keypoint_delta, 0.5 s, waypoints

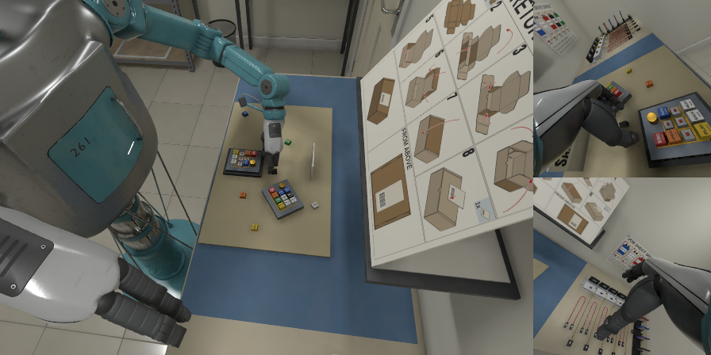R -141 289 69, 0 100 0, 95 0 -32, 96, tips 15 -12 123, 21 106 124, 4 106 125. L -23 763 576, -16 99 -3, -20 0 98, 34, tips 15 -14 125, 15 -81 125, 7 -43 74. Base. Camera 818, -3 83 56, 100 3 0

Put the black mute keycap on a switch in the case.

R500500500 L528501533454486430474485477t500488500i500516500m500500500 B500500500
